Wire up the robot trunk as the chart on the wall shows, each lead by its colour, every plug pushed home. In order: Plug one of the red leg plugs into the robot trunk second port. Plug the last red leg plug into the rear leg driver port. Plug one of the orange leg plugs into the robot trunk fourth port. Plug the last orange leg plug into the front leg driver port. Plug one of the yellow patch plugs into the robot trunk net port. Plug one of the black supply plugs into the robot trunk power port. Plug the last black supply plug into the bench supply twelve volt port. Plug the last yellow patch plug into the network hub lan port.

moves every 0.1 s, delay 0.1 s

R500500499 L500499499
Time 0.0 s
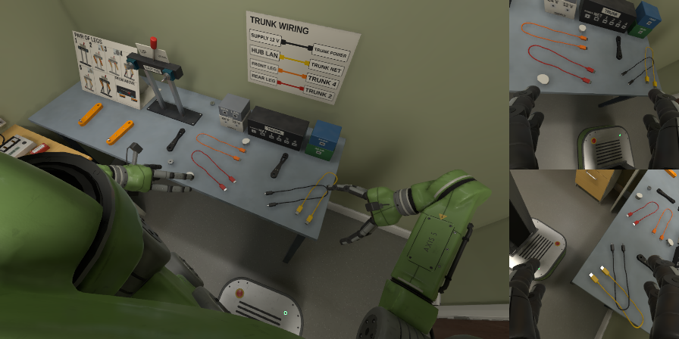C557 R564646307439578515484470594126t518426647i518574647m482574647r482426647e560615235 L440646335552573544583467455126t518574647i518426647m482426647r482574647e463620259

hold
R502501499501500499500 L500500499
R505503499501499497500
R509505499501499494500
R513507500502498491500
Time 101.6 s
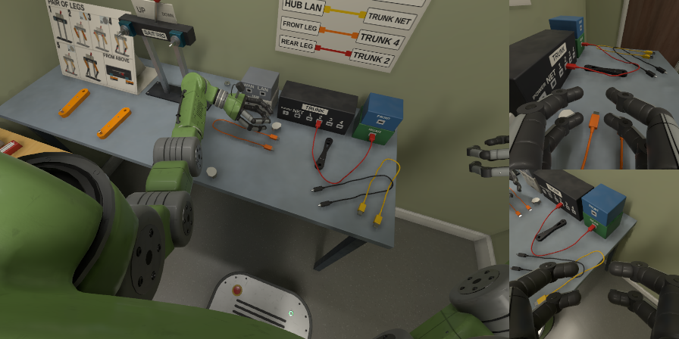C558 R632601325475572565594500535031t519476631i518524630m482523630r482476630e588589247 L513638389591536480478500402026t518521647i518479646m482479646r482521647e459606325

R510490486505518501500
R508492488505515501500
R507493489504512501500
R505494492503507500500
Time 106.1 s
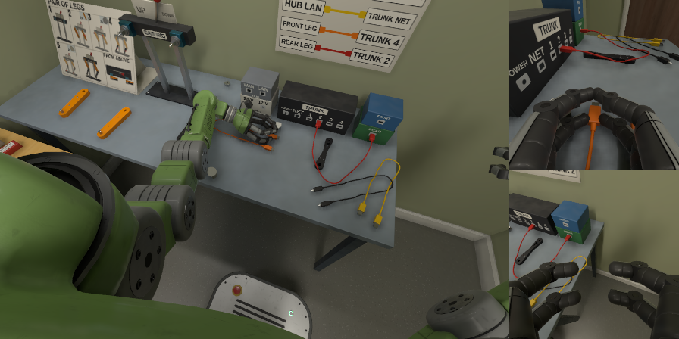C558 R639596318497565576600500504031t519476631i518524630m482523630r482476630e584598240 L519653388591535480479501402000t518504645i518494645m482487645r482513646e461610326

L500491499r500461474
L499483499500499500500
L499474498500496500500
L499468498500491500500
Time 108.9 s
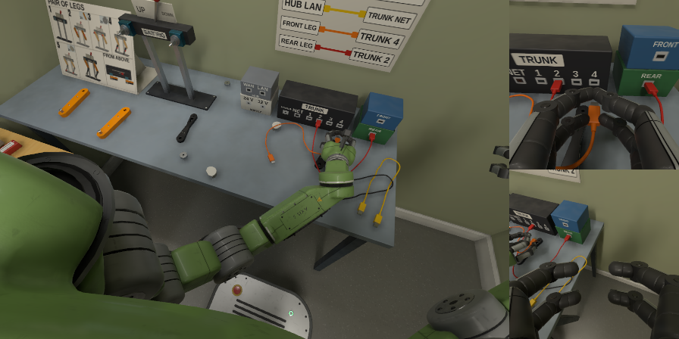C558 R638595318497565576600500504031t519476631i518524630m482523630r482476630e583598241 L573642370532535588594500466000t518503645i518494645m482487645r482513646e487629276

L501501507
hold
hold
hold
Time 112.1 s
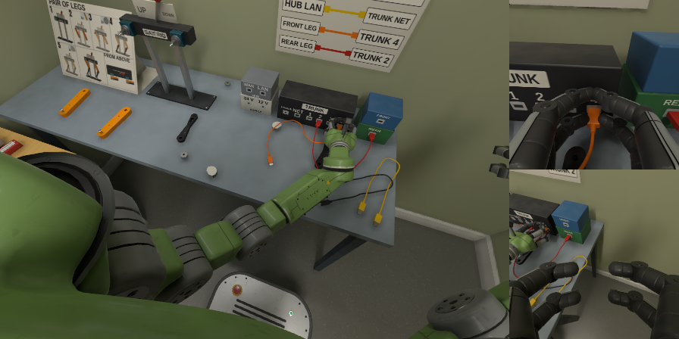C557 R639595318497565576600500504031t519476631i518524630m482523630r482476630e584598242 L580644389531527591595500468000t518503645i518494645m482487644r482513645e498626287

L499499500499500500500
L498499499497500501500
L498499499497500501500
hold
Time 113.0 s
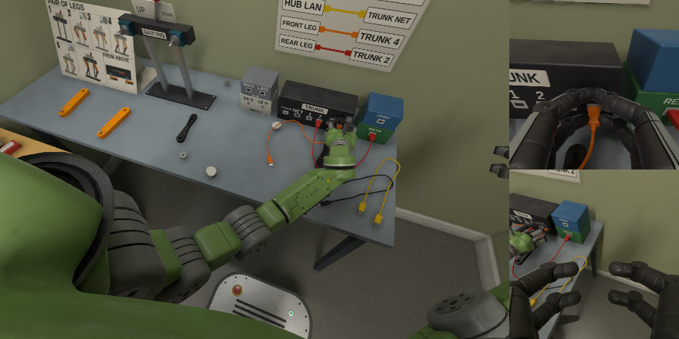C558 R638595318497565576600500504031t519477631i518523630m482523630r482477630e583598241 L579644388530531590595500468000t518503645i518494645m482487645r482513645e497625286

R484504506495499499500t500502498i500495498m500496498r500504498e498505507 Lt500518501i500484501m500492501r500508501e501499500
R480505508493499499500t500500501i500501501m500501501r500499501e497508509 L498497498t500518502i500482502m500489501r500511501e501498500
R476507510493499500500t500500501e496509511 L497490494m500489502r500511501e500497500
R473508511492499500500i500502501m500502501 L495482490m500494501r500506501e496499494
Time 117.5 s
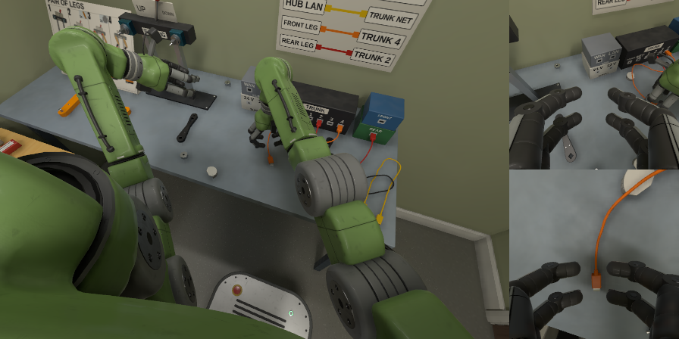C558 R515645369500600499599500515027t519478631i518521631m482522630r482478631e536584294 L457597384553564556573500432031t518524646i518477646m482477646r482524647e448603292

hold
hold
R501508496e501511499 Le500499501
R502519494
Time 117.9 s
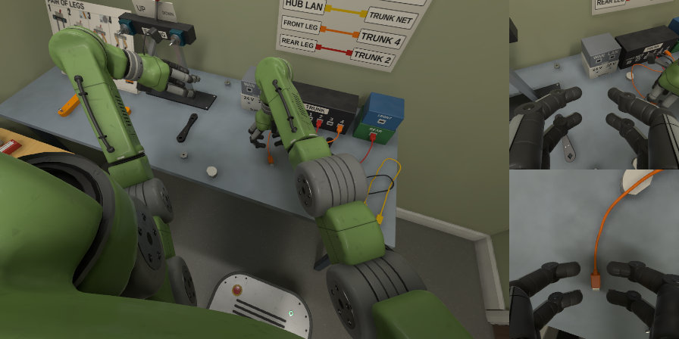C558 R516645369500600499599500515027t519478631i518521631m482522630r482478631e536584294 L457597384553564556573500432031t518524646i518477646m482477646r482524647e448603292

R503528493
R502528495501499500500
R501525496
R501518498
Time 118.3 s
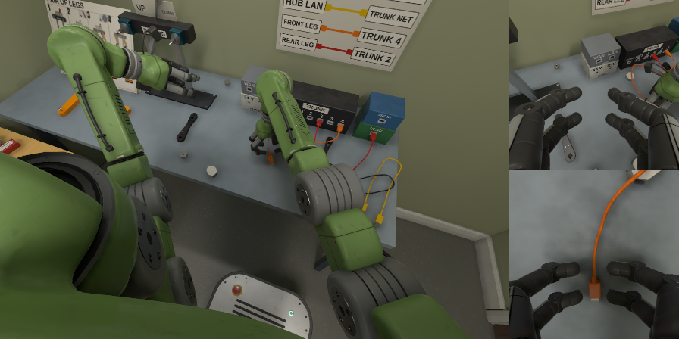C558 R516654367500600499599500515027t519478631i518521631m482522630r482478631e536591293 L457596384553564556573500432031t518524646i518477646m482477646r482524647e448603292

R501509499
R501503498
hold
hold
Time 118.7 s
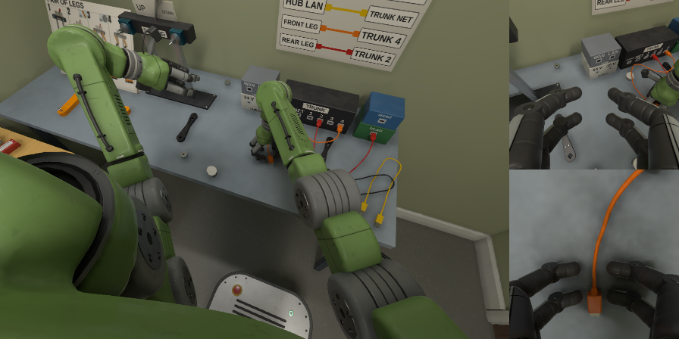C558 R516659367500600500599500516027t519478631i518521631m482522630r482478631e536593292 L457596384553564556573500432031t518524646i518477646m482477646r482524647e448603292

Rt500504500i500497500m500497500r500503500
Rt500506500i500495500m500495500r500505500
Rr500505500
Rt500503500i500495500m500495500r500505500
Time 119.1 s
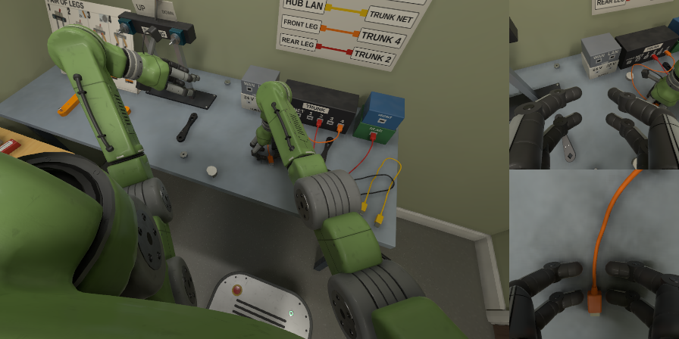C558 R516659367500600500599500516021t519482631i518519631m482520630r482481631e536593292 L457596384553564556573500432031t518524646i518477646m482477646r482524647e448603292

Rt500502500i500495500m500495500r500505500
Rt500502500i500495500m500495500r500505500
Rt500503500i500495500m500500499r500500499
Rt500503500i500495500m500501500
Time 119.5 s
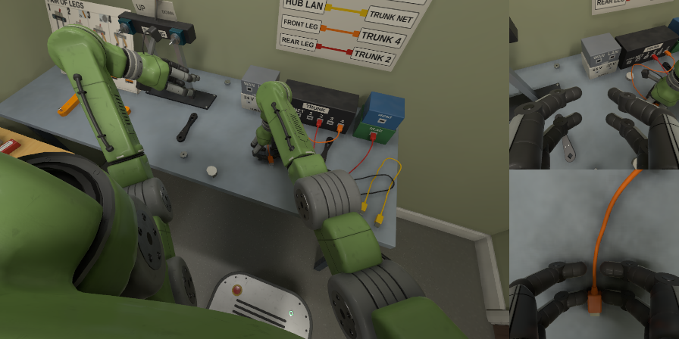C558 R516659367500600500599500516012t519485631i518513631m482515631r482485631e536593292 L457596384553564556573500432031t518524646i518477646m482477646r482524647e448603292

Rt500504500i500495500r500500499
Rt500504500i500495500
Rt500504500i500495500
Rt500504500i500495500
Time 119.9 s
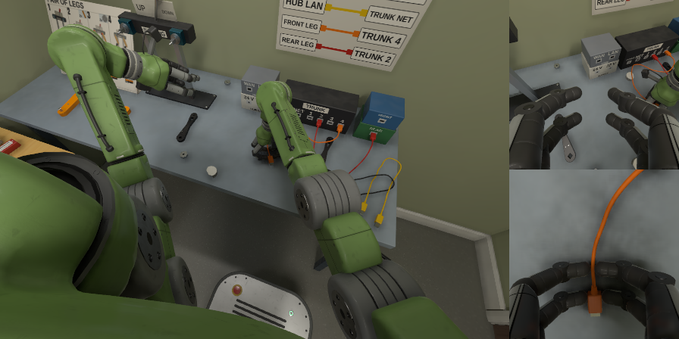C558 R516659367500600500599500516002t519490631i518508631m482516631r482484630e536593292 L457596384553564556573500432031t518524646i518477646m482477646r482524647e448603292

Ri500494500
R500500499t500505499i500494499
Rt500503497i500493496m500494497r500506498e500504500
Rt500511491i500483487m500483490r500516491
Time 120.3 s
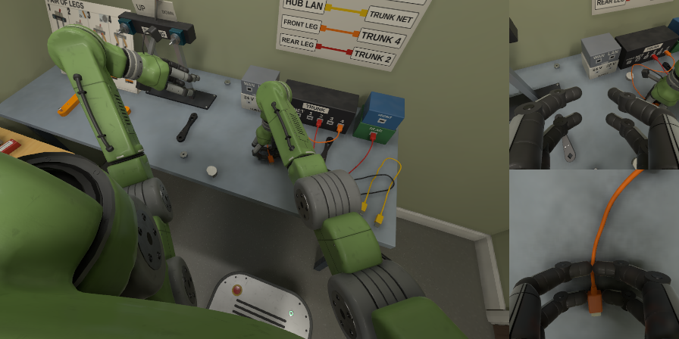C558 R516659367500600500599500516000t519491632i518506632m482516631r482484630e536593292 L457596384553564556573500432031t518524646i518477646m482477646r482524647e448603292

Rt500517486i500475478m500475482r500524483
Rt500518486i500473477m500474482r500526482
hold
R501495499
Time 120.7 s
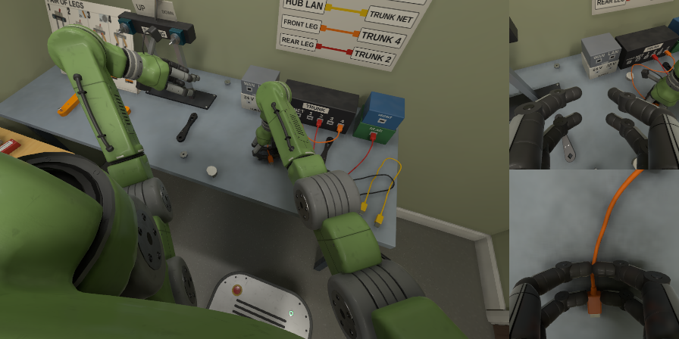C558 R516659367500600500599500516000t519492630i518505630m482514629r482486630e536594292 L457596384553564556573500432031t518524646i518477646m482477646r482524647e448603292

R501489499
R500480499501497500500i500474478
R499475498500492500500
R498470498500486500500e499491502 Le500499501
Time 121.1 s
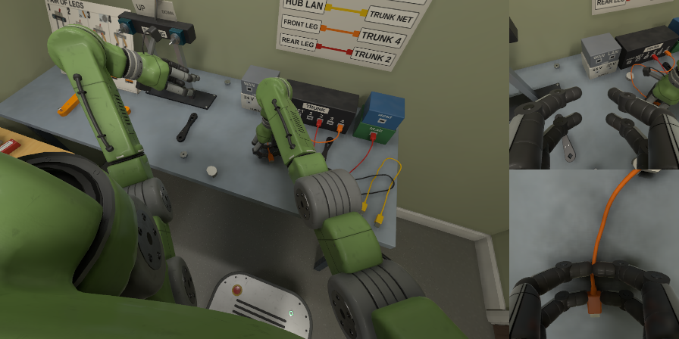C558 R516654367500600501598500519000t519492630i518505630m482514630r482486630e536591291 L457596384553564556573500432031t518524646i518477646m482477646r482524647e448603292

R498467498500482500500
R498465497500480500500
R499465497499480500500t499517487
R500466497499480500500
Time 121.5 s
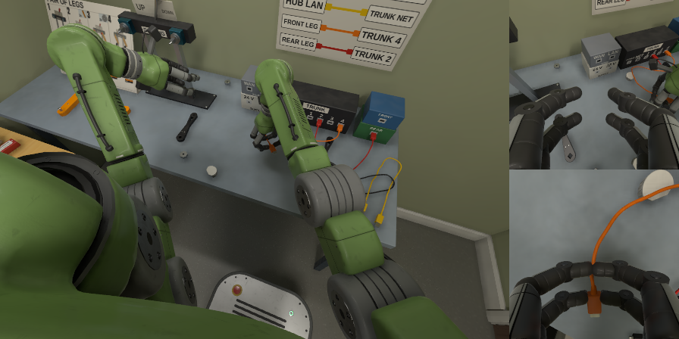C558 R515641366500600501590499543000t519493630i518505630m482513630r482486630e536586292 L457596384553564556573500432031t518524646i518477646m482477646r482524647e448602292

R502466497499480500500
R506466496500480500500i500475479
R510467495500480500500
R514470494499480500500i500476480
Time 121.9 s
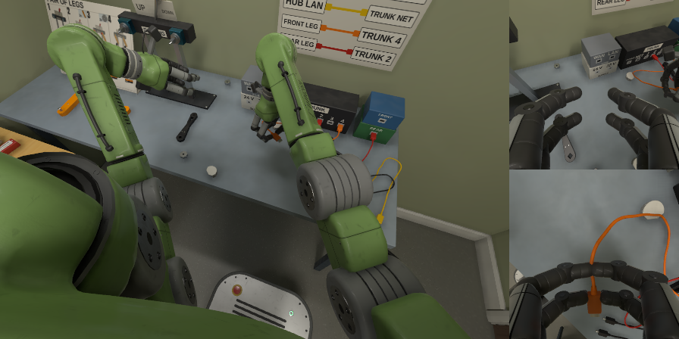C558 R516628366500600501577499564000t518494630i518503629m482514630r482486630e536581292 L457596384553564556573500432031t518524646i518477646m482477646r482524647e448602292

R517471494499480500500
R521474495500480500500
R524478494500480500500
R528482493499480500500
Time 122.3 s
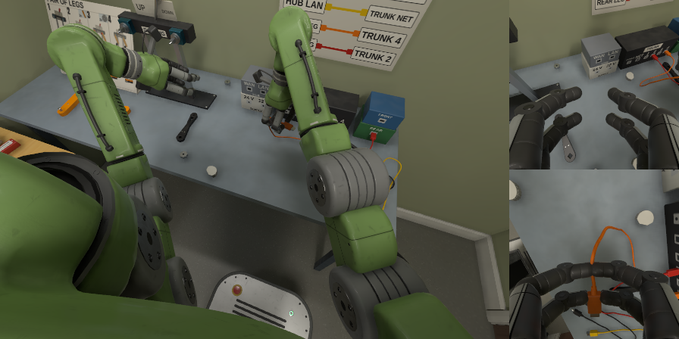C558 R522617364500600501555499583000t518493630i518503629m482514630r482486630e539575291 L457596384553564556573500432031t518524646i518477646m482477646r482524647e448602292

R531486493499480500500
R532490493500480500500
R533493492500480500500
R533495492499480499500
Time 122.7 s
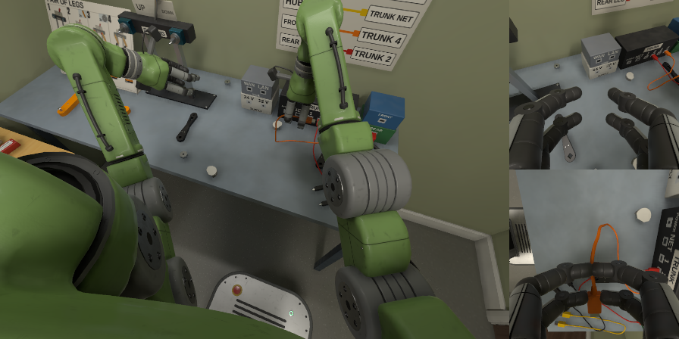C558 R534611362499600501529499596000t518493630i518503629m482514630r482486630e545573289 L457596384553564556573500432031t518524646i518477646m482477646r482524647e448602292

R534497492499481499500
R534499493500481500500i500475479m500474482
R535499493500480500500
R535499492500480500500
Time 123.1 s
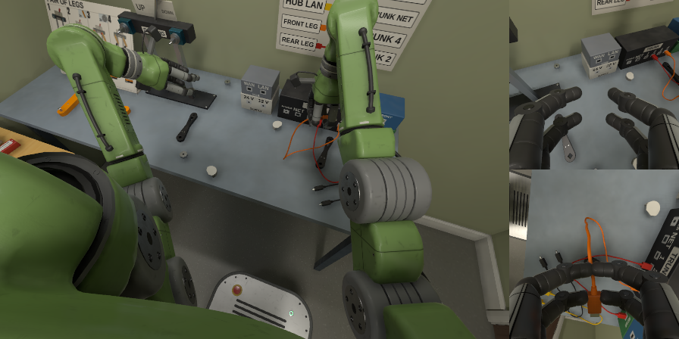C558 R548610359500600500501500600000t518493630i518504630m482514630r482486630e551574286 L457596384553564556573500432031t518524646i518477646m482477646r482524647e448602292

R535500492499480500500
R535500492500480499500
R535500493500480499500
R536500493500480500500
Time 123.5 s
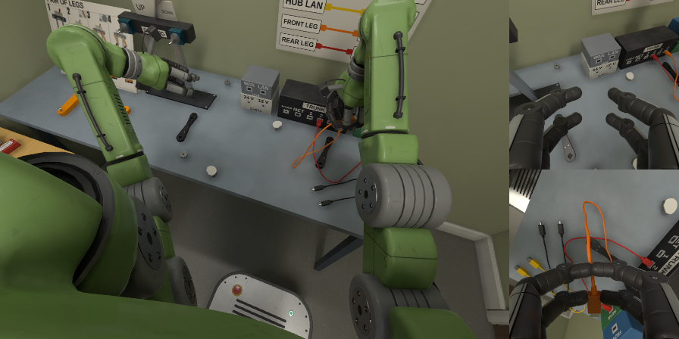C558 R562610357500600500472500596000t518493630i518504630m482514630r482486630e558575284 L457596384553564556573500432031t518524646i518477646m482477646r482524647e448602292

R536501493500480500500
R536503492500480500500
R535504493500480499500
R535506494500480499500
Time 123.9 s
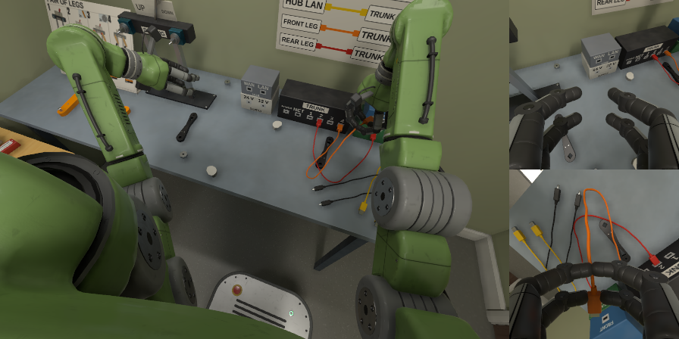C558 R577611354499600500446499584000t518493630i518504630m482514630r482486630e564576283 L457596384553564556573500432031t518524646i518477646m482477646r482524647e447602292

R535508494500480500500
R533513494500480500500
R530517495500480500500e514513501 Le500499501
R523524497500480499500
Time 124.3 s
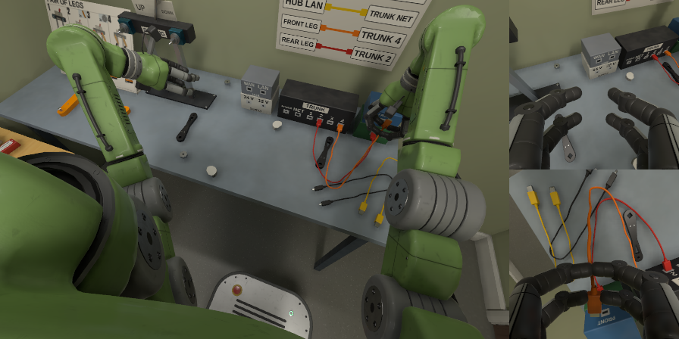C558 R591614352499600500424499565000t518493630i518504630m482514630r482486630e571580283 L457596384553564556573500432031t518524646i518477646m482477646r482524647e447602292

R515528499500480499500e506518499
R509531501500482499500e503518499 Le500499500
R506530503501485500500
R504526506501491500500e502512503
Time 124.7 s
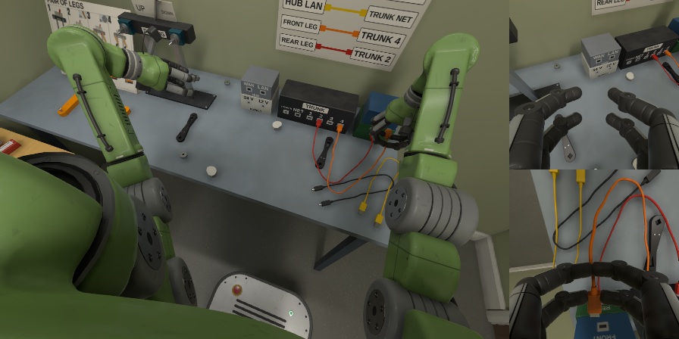C558 R598626352500600499409500542000t518493630i518504630m482514630r482486630e574587283 L457596384553564556573500432031t518524646i518477646m482477646r482524647e447602292

R504519509e501502502 Le499503503
R504511510
R504505509
R502499506
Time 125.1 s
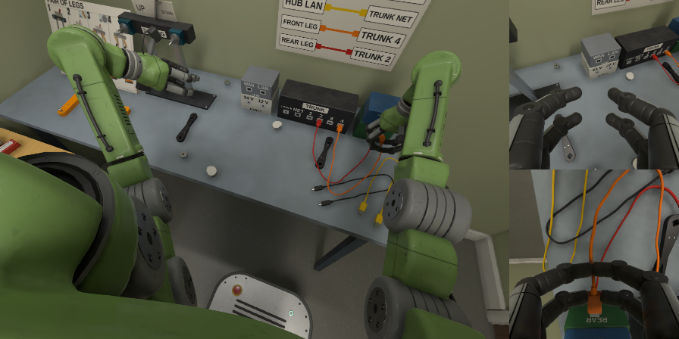C558 R600635356500600499406500535000t518493630i518504630m482514630r482486630e575589285 L457596384553564556573500432031t518524646i518477646m482477646r482524647e447603292

R501499501
hold
hold
hold
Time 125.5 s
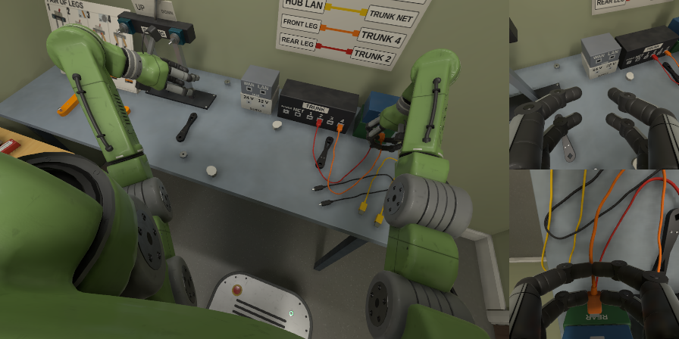C558 R600635357500600500406500535000t518493630i518504630m482514630r482486630e575588286 L457596384553564556573500432031t518524646i518477646m482477646r482524647e447603292

hold
R500500499
R500500500
hold
R499499499
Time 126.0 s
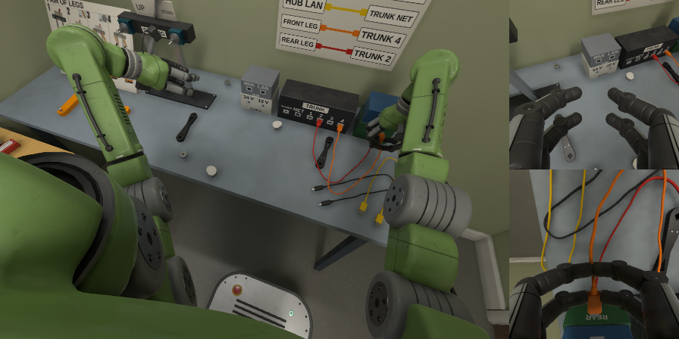C558 R600635358500600500406500535000t518493630i518504630m482514630r482486630e575588286 L457596384553564556573500432031t518524646i518477646m482477646r482524647e447603292

hold
hold
R503499506
R505499513
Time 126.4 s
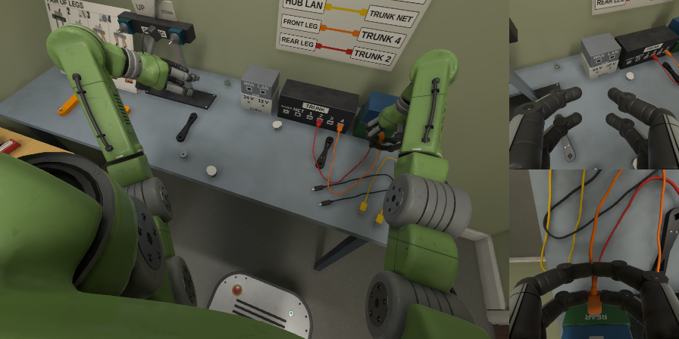C558 R600635358500600500406500535000t518493630i518504630m482514630r482486630e575588286 L457596384553564556573500432031t518524646i518477646m482477646r482524647e447603292

R506498518
R507499519
R506499517500500499500
R505499512
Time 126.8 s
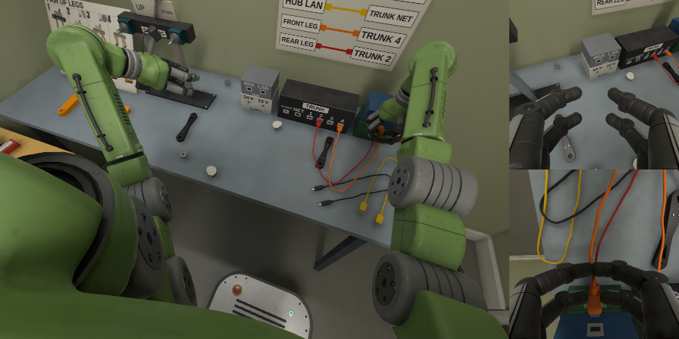C558 R603635365500600499406500535000t518493630i518504630m482514630r482486630e578584292 L457596384553564556573500432031t518524646i518477646m482477646r482524647e447603292

R502499506
hold
hold
hold
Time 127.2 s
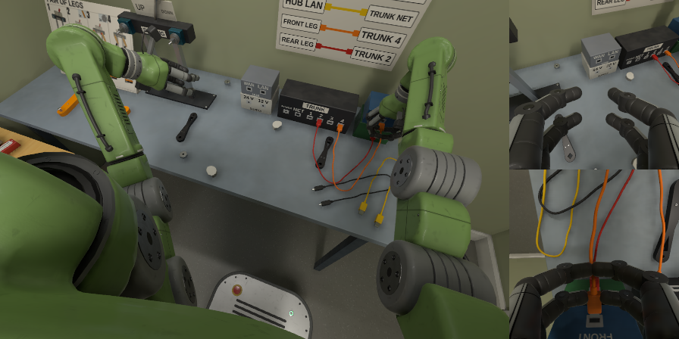C558 R604635368500600499406501535000t518493630i518504630m482514630r482486630e578581296 L457596384553564556573500432031t518524646i518477646m482477646r482524647e447603292

R501499501
R502498503500501501500
R503498504
R503499504
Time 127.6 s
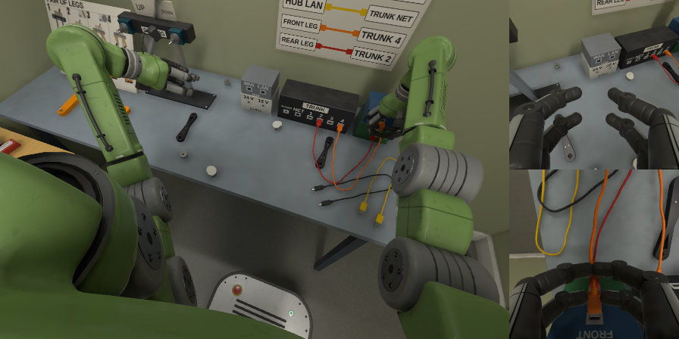C558 R604634369500600499407500536000t518493630i518504630m482514630r482486630e579580297 L457596384553564556573500432031t518524646i518477646m482477646r482524647e447603292

R502499504501500500500
R502499504
R502498505t501517487
R503498507501500499500
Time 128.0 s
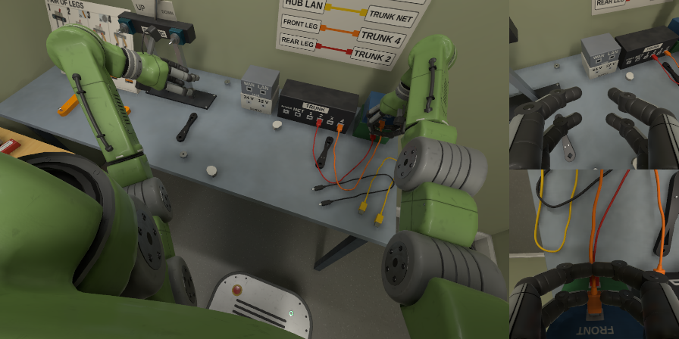C558 R605635372500600499407500536000t518493630i518504630m482514630r482486630e580579299 L457596384553564556573500432031t518524646i518477646m482477646r482524647e447603293

R503498507
R503498507t500518486i500474478r500527481
R503498505
hold
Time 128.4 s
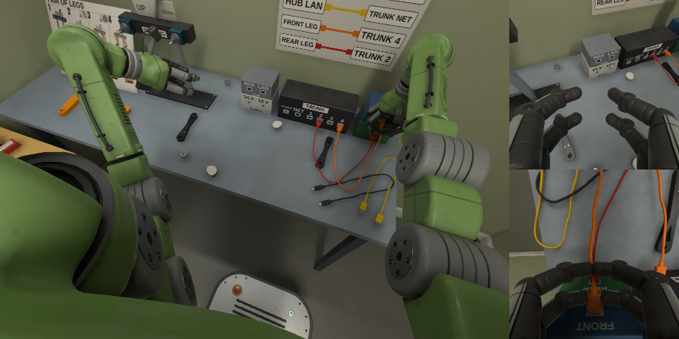C557 R606635374500600499406501535000t518493631i518504630m482514630r482486630e580577301 L457596385553564556573500432031t518524646i518477646m482477646r482524647e448603293

R501498502
R500498500
R499498497
R499498495
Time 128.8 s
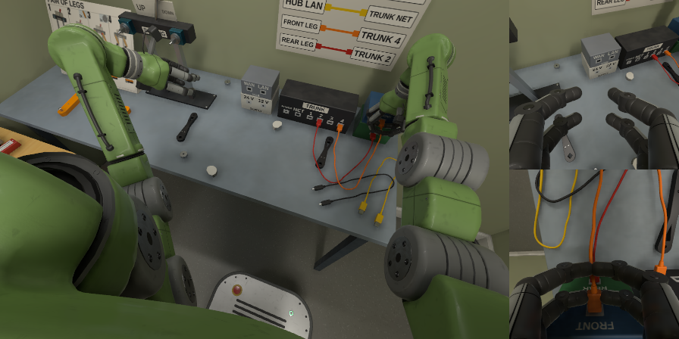C558 R605635373501600500407500536000t518493631i518504630m482514630r482486630e580578300 L457596385553564556573500432031t518524646i518477646m482477646r482524647e447603293

hold
R499498496
hold
hold
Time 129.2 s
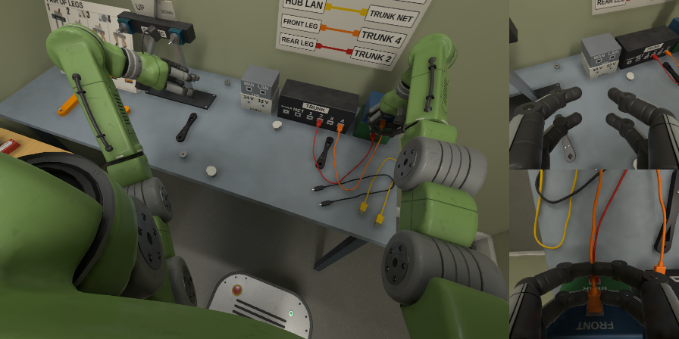C558 R605634372500600500407500536000t518493631i518504630m482514630r482486630e579578298 L457596384553564556573500432031t518524646i518477646m482477646r482524647e447602292

Li500499500m500499500
Lt500507502i500492502m500493502r500507502
Lt500520504i500476504m500476504r500523504
Lt500536503i500460502m500461502r500539502
Lt500539499i500458498m500459498r500542498
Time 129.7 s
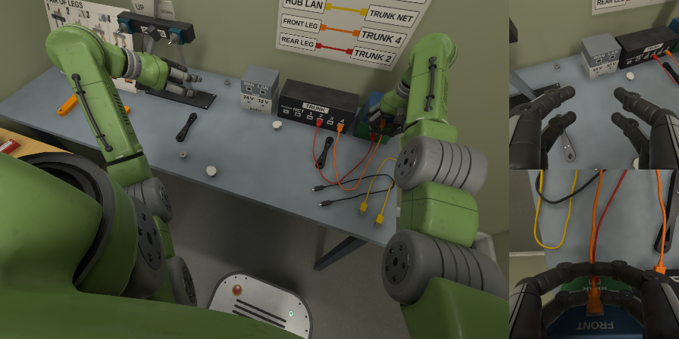C558 R605634372500600500407500536000t518493631i518504630m482514630r482486630e579578298 L456596384553564556573500432058t518537650i518463650m482463650r482537650e447602292

Lt500528497i500471496m500471496r500530496
Lt500516497i500485497
Lt500508497
Lt500504498m500498499
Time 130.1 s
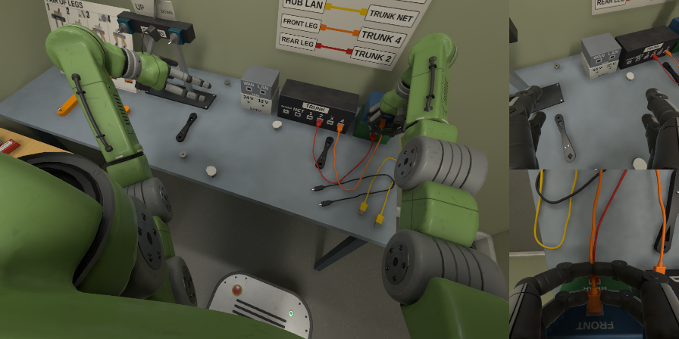C558 R605634372500600500407500536000t518493631i518504630m482514630r482486630e579578298 L456596384553564556573500432126t518573647i518427647m482428647r482573647e447602292

Lt500501500
R500499497 Lm500499500
hold
Lt500499500
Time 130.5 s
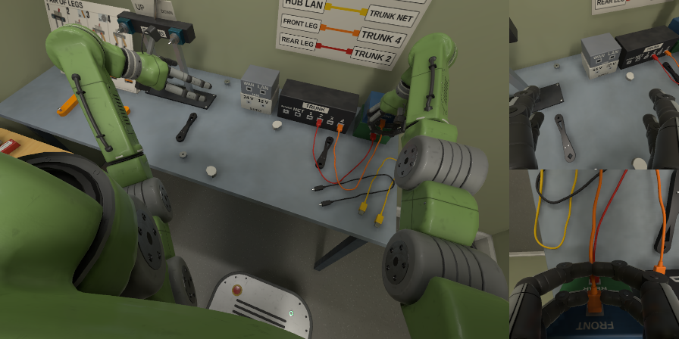C558 R605634372500600500407500536000t518493631i518504630m482514630r482486630e579578298 L456596384553564556573500432126t518575647i518426647m482426646r482574647e447602292

hold
R500499498m500473481
hold
hold
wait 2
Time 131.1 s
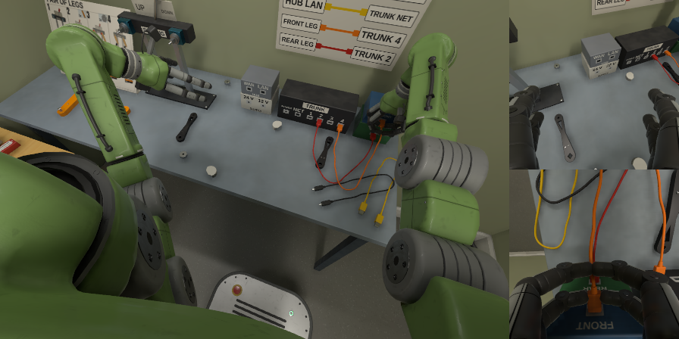C558 R605634372500600500407500536000t518493631i518504630m482514630r482486630e580578299 L457596384553564556573500432126t518574647i518426647m482426647r482574647e447602292

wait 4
Rt500516487i500476480m500475482r500525482 L505500498499499501500t500495500i500505500m500505500r500495500
Rt500505494i500491491m500487491r500514491 L510502496498499502500t500489500i500511500m500511500r500490500e505502502
Rt500491498i500510498m500503498r500498498 L516503494496499503500t500488500i500511500m500511500r500489500
R499498496t500484501i500519500m500510500r500491500 L520504493495499504500t500491499i500510499m500510499r500490499
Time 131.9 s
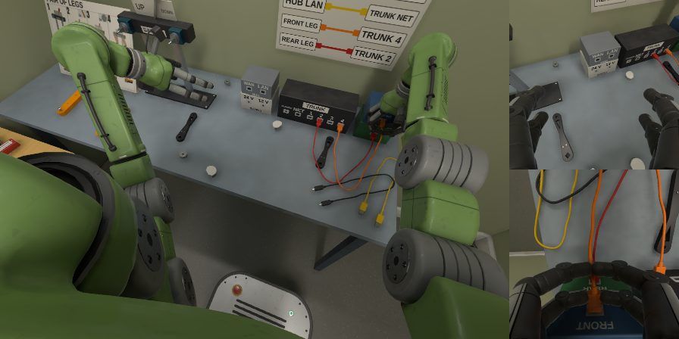C558 R605634372500600500407500536000t518491630i518505630m482514630r482486630e580577299 L459596383551566555574500432116t518566647i518434647m482434647r482566647e448602292

R497491492t500483503i500521501m500511501r500489501 L524505492495499505500t500494499i500510499m500511499r500490499
R495484486500501501500t500490502i500514502r500491501 L527507491495499505500t500495500i500511500m500511500r500490500
R496480479500503501500t500498500i500505501m500503501r500496501 L529507490495498505500t500495500i500512500m500512500r500489500
R499480475501506502500t500501499r500499500 L529507490495498504500t500494500i500512498m500513497r500488499
